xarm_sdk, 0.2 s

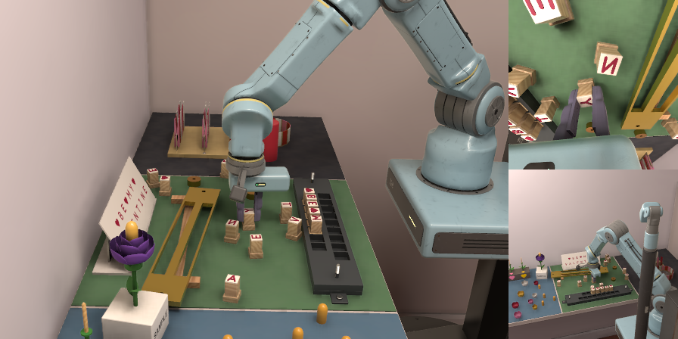R 535 236 30, 0 0 -100, 100 9 0, 18. Camera 559 1168 540, -4 -91 -41, -100 2 4
arm.set_servo_cartesian([535.3, 235.9, 29.6, 179.8, -0.1, 94.9])
arm.set_gripper_position(216)

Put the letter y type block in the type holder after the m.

arm.set_servo_cartesian([535.4, 236.0, 29.8, 179.8, -0.1, 94.9])
arm.set_gripper_position(131)
